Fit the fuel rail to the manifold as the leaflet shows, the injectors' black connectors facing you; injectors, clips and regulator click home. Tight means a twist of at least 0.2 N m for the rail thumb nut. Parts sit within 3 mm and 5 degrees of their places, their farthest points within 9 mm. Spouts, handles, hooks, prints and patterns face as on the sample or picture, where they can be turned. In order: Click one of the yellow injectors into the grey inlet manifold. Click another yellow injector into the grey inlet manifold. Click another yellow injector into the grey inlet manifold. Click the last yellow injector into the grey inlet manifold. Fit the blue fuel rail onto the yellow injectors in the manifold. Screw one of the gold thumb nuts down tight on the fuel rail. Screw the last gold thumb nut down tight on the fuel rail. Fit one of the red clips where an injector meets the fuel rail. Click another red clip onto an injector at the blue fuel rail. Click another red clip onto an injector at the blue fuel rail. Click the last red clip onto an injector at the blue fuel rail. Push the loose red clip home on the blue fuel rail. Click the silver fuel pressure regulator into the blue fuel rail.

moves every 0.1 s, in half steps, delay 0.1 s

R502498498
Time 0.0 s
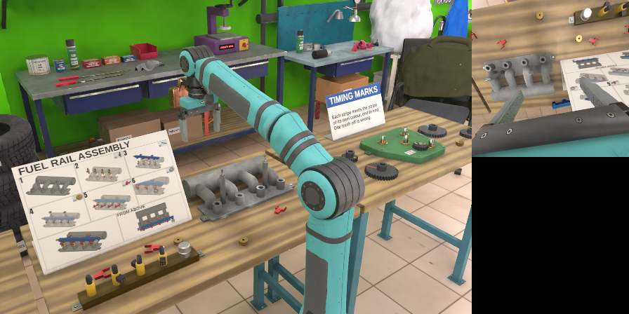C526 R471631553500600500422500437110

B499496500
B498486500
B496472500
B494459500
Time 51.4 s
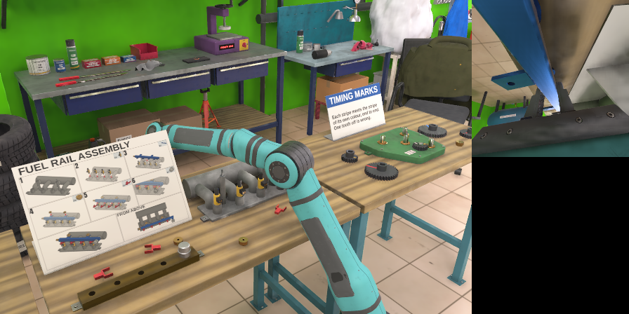C526 R401700583456580459569500427025

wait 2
R506478502
R512460510
R533444535500502500500
R556442560500502502500
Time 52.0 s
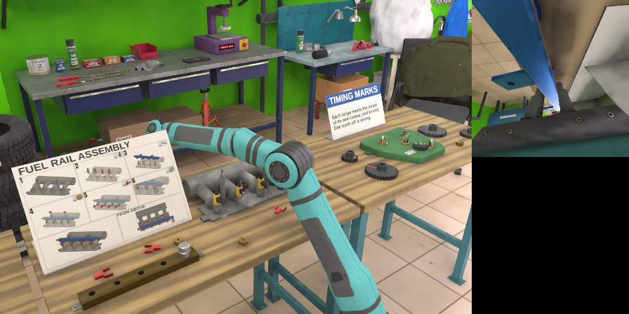C526 R402696584457580459569499427025

R575450583500504502500
R582460593
R584466597500504500500
R586470599
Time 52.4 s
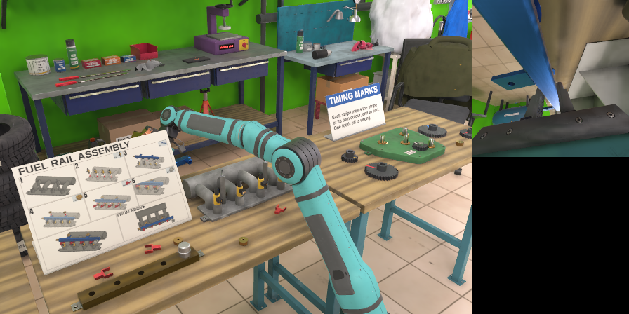C526 R415688599455580460567500426025

R588472597500504500500
R590472596
R593468592500504500500
R597468588
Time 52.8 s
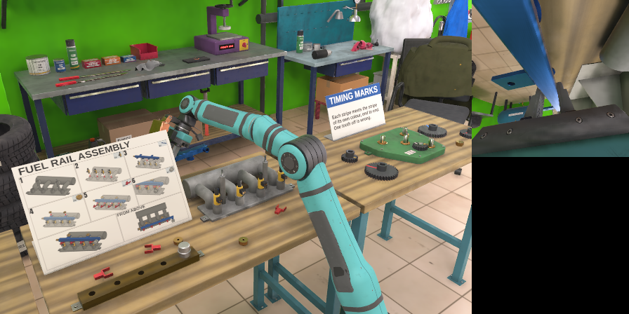C526 R431684616455580460566500425025

R601466580500504500500
R607466568
R616462551500504500500
R621460531500504500500
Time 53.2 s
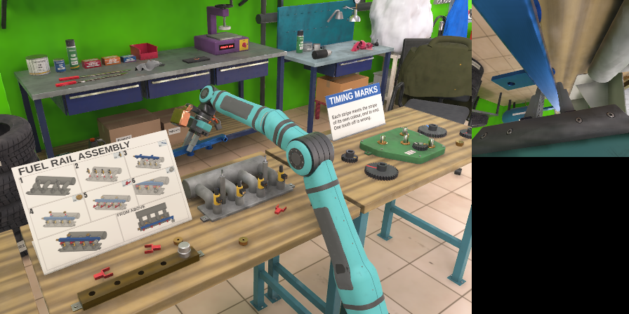C526 R450679631454580461564500423025

R624458505500506500500
R621460481500506500500
R614460452
R607462432502504500500
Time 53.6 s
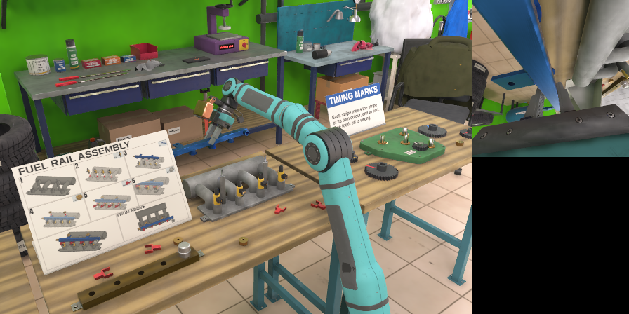C526 R472672631452580463561500421025

R595466414
R586468401500504500500
R578470395
R576472393498504500500
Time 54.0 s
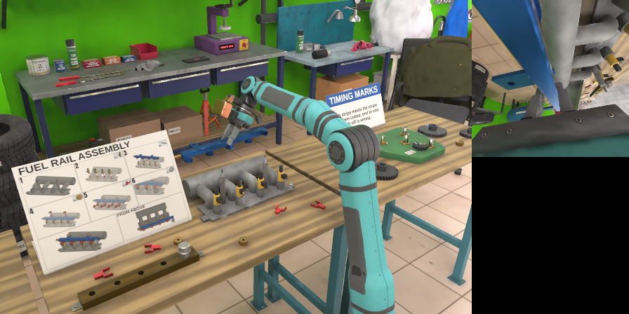C526 R489666616451580464560501420025

R574472393
R574472391500502500500
R572476391500502500500
R572484391
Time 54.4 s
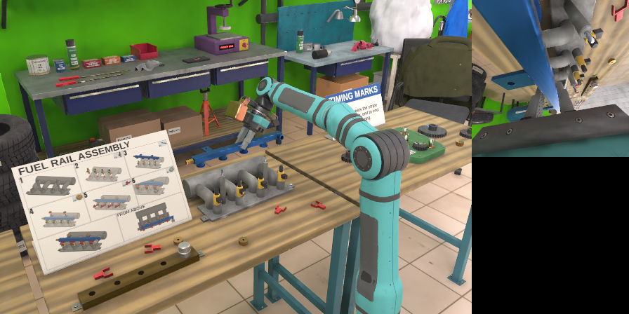C526 R502662597450580465558501419025

R568502401500504498500
R559520416
R540536444
R521544469
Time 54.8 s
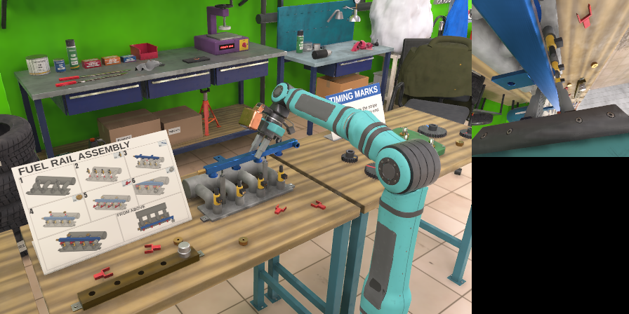C526 R514664579450580467556500417025

R509532486
hold
hold
hold
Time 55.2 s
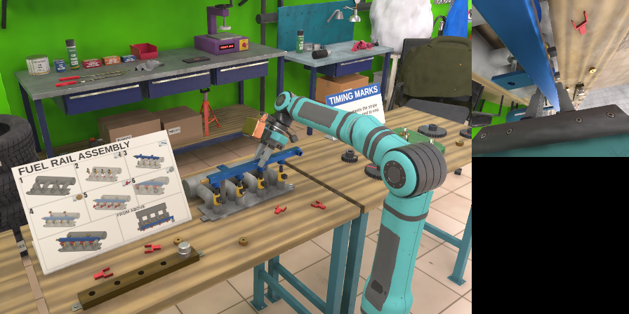C526 R516669577451580466557500417025

hold
R500510498500502502500
R500522498
R500532498
R502532498
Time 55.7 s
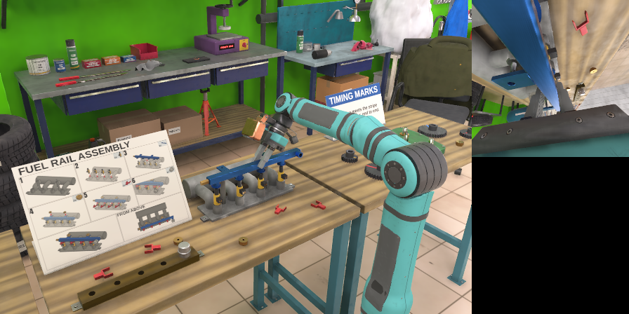C526 R516671577450580467556500417025

R502532500
R500534500
R500526498
R500514498500500500500
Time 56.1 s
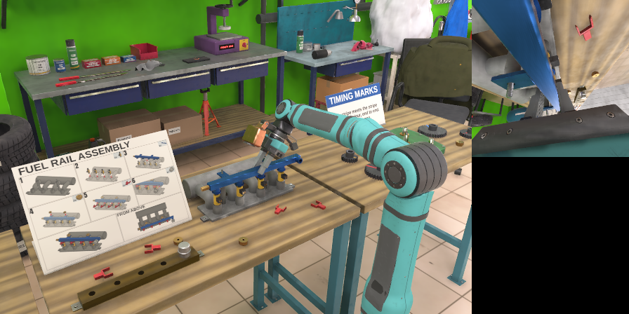C526 R516677577449579466556501417025

hold
hold
R500506498
R500500498500500498524
R500498498
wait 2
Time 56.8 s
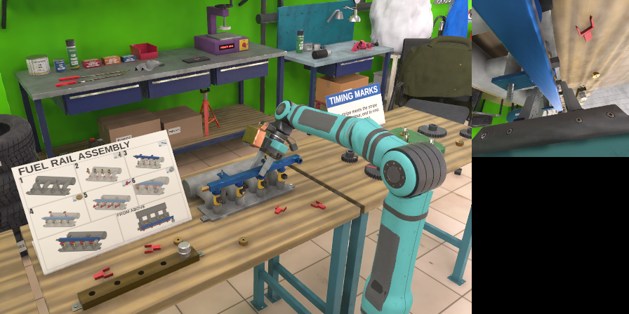C526 R516677577450580466556500417049

hold
hold
R500476496500498500500
R498452492502494498500
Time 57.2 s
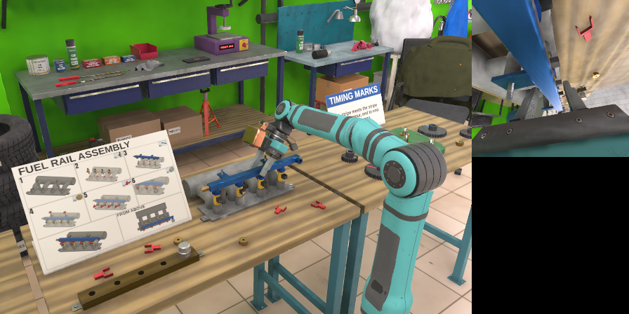C526 R516677577450580466556500417049

R493430480506486492500
R483426465508478488500
R470440445513468484500
R459466424517460485500
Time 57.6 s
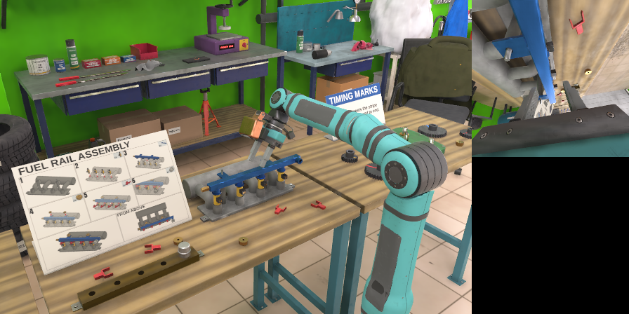C526 R514666573457583465564500423049

R450496404521452483500
R446518390523448481497
R451532382527446483500
R463538376529446485500
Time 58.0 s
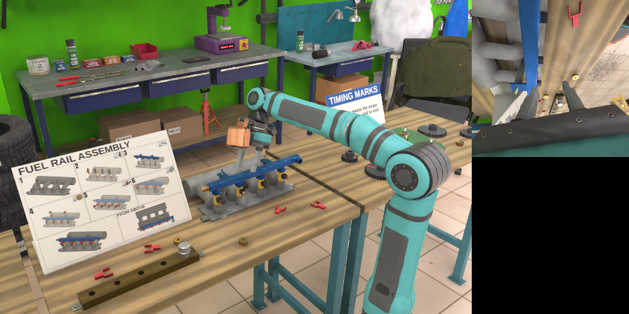C526 R504665556478592467584500446046

R481538373529446487500
R495538372530446489500
R507542372530448493500
R513548376530450497500
